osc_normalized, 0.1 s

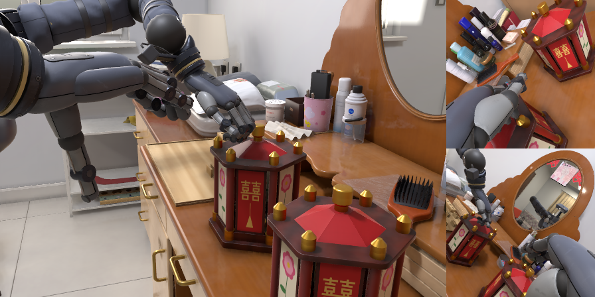R 401 -330 322, 33 37 -86, 58 64 50, 96, tips 15 -12 123, 21 106 124, 4 106 125, -13 107 122, -28 104 102. L 512 11 208, 1 -1 -100, -91 42 -1, 0, tips 61 -97 79, 23 -69 98, 4 -72 103, -12 -66 98, -30 -59 85. Base. Camera 464 -749 462, 7 94 -32, 100 -7 1

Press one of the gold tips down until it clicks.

[0.000, 0.000, 0.000, 0.000, 0.000, 0.000, -1.00, 0.000, 0.000, 0.000, 0.000, 0.000, 0.000, 0.000, 0.000, 0.000, 0.000, 0.000, 0.000, 0.000, 0.000, 0.000, -0.010, 0.002, -0.040, -0.003, 0.012, 0.016, 1.00, 0.000, 0.000, 0.000, 0.000, 0.000, 0.000, 0.000, 0.000, 0.000, 0.000, 0.000, 0.000, 0.000, 0.000, 0.000, 0.000, 0.000, 0.000]
